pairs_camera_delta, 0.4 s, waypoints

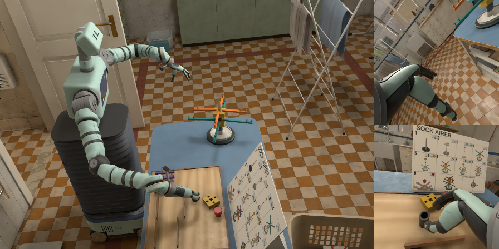R 20 304 1547, 35 32 88, 87 22 -43, 38, tips 12 14 104, 20 64 105, 5 65 105. L -41 -272 2163, 10 78 61, -99 10 3, 81, tips 13 10 103, 18 -89 104, 3 -90 105. Base. Camera 1256, -10 -78 -61

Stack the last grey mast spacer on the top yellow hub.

R: position x=+9 y=+8 z=+23 grip=+1 thumb thumb_x=+0 thumb_y=+1 thumb_z=+0 index index_x=+0 index_y=-1 index_z=+0 middle middle_x=+0 middle_y=-1 middle_z=+0 | L: rotation rx=-0.1 ry=+0.0 rz=+0.0 | base forward=+0 left=+0 turn_left=+0.0
